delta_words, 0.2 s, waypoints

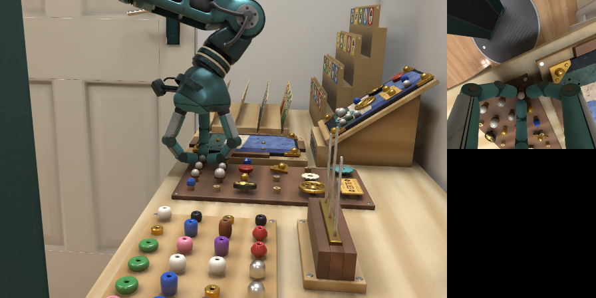R -32 242 771, 0 100 0, 87 0 49, 18, tips 0 -18 136, 15 9 136, -15 9 136. Base. Camera 248, 0 27 96, 100 -2 0

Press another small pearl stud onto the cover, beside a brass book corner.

R close 8t500505500i496498500m504498500 B500500500
